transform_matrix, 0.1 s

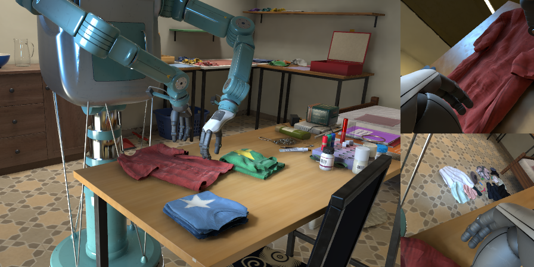R 293 127 62, 7 -16 -99, -42 89 -17, 45, tips 15 17 124, 21 77 125, 4 77 125. L 446 140 48, 0 0 -100, -24 97 0, 45, tips 15 -17 124, 21 -77 125, 4 -77 125. Base. Camera 1267 -648 440, -71 64 -28, 66 75 4
right matrix: -0.903 -0.424 0.067 0.293 -0.429 0.889 -0.157 0.127 0.007 -0.171 -0.985 0.062; gripper: 0.045; thumb: 0.015 0.017 0.124; index: 0.021 0.077 0.125; middle: 0.004 0.077 0.125
left matrix: -0.970 -0.245 0.002 0.446 -0.245 0.970 -0.001 0.140 -0.002 -0.002 -1.000 0.048; gripper: 0.045; thumb: 0.015 -0.017 0.124; index: 0.021 -0.077 0.125; middle: 0.004 -0.077 0.125
base: 0.000 0.000 0.000

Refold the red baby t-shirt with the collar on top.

right matrix: -0.899 -0.432 0.078 0.293 -0.439 0.885 -0.156 0.129 -0.001 -0.174 -0.985 0.059
left matrix: -0.970 -0.245 0.002 0.446 -0.245 0.970 -0.002 0.140 -0.001 -0.002 -1.000 0.048
